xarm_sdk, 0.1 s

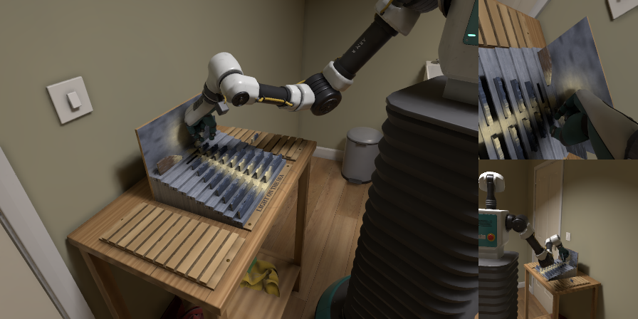R 434 -490 970, -30 -21 -93, 84 -53 -15, 5, tips 15 33 125, 15 61 125, 6 43 74, -10 40 66, -21 39 60. Base. Camera 750 222 1354, -44 -74 -52, -84 54 -6
arm.set_servo_cartesian([433.6, -489.9, 970.5, -170.8, 19.6, 60.8])
arm.set_gripper_position(41)
arm.move_thumb(14.9, 32.6, 124.7)
arm.move_index(15.4, 61.0, 125.5)
arm.move_middle(6.2, 43.4, 74.2)
arm.move_ring(-10.0, 39.8, 65.9)
arm.move_little(-21.5, 38.9, 59.6)
base.move(0.0, 0.0, 0.0)

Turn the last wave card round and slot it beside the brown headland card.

arm.set_servo_cartesian([413.1, -494.4, 971.5, -160.5, 20.1, 80.4])
arm.set_gripper_position(42)
arm.move_thumb(15.0, 32.5, 124.7)
arm.move_index(15.3, 61.6, 126.1)
arm.move_middle(6.1, 43.4, 74.3)
arm.move_ring(-10.0, 39.8, 66.0)
arm.move_little(-21.1, 39.0, 59.1)
